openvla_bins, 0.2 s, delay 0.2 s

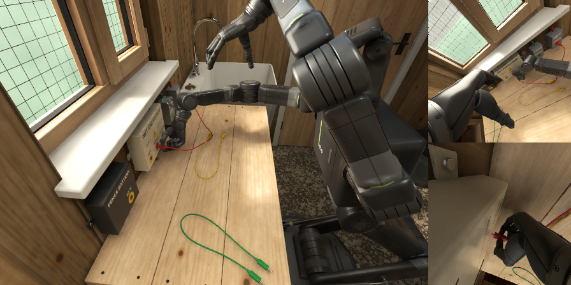R -213 27 891, -50 71 -50, 6 60 79, 1, tips 16 36 105, 18 58 108, 6 45 62, -10 44 56, -22 42 50. L 50 -232 649, 1 79 62, 99 6 -9, 96, tips 15 12 123, 21 -106 124, 4 -106 125, -13 -107 122, -28 -104 102. Base. Camera 641, -1 -79 -62

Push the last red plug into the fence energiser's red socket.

125 127 127 128 128 128 0 128 128 128 128 128 128 128 128 128 128 128 128 128 128 128 129 128 128 128 128 128 255 128 128 128 128 128 128 128 128 128 128 128 128 128 128 128 128 128 128
